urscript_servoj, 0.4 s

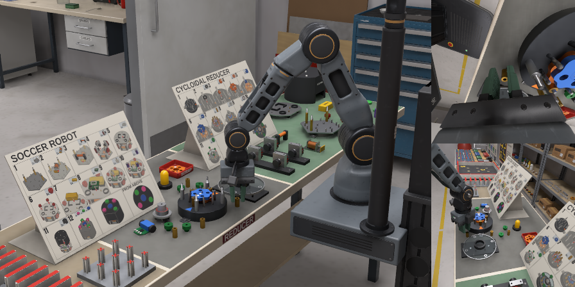R joints -35 18 128 0 35 -89, 347 199 44, -1 -1 -100, 83 56 -1, 18. Torso joints 490. Base. Camera -544 1677 899, 51 -78 -37, -84 -54 -2
servoj([-0.6074, 0.3188, 2.2269, -0.0011, 0.6046, -1.5608])
rq_move(207)
set_torso([0.490])
set_base([0.000, 0.000, 0.0000])

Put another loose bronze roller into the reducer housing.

servoj([-0.6065, 0.3524, 2.2272, -0.0010, 0.5709, -1.5617])
rq_move(229)
set_base([0.000, 0.000, -0.0002])
